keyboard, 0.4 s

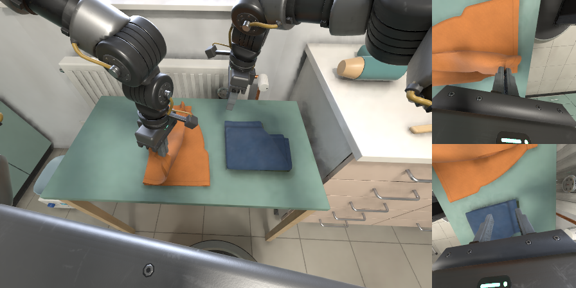R 44 395 458, -18 98 1, 4 0 100, 48. L -151 439 293, -9 99 -5, -33 -8 -94, 4. Base. Camera 562, 0 81 59, 100 0 0

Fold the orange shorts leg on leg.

L> d12 f6 s1 i1 j5
